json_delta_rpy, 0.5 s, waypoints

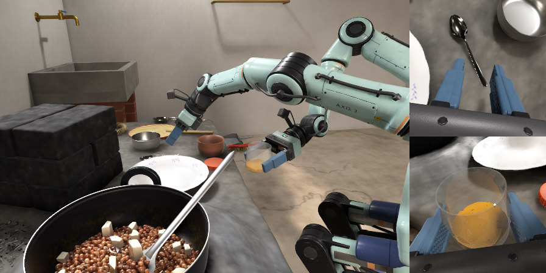R 352 122 65, 40 86 -31, 91 -42 0, 72. L 660 144 72, 54 24 -80, 45 -89 4, 36. Camera 32 765 395, 58 -74 -34, -79 -62 -1

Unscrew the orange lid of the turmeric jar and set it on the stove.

{"right": {"position": {"x": -0.5, "y": -0.3, "z": 0.6}, "grip": 0.67}, "left": {"position": {"x": 13.0, "y": 1.9, "z": 0.0}, "rotation": {"roll": 3.6, "pitch": -2.0, "yaw": -3.3}}}
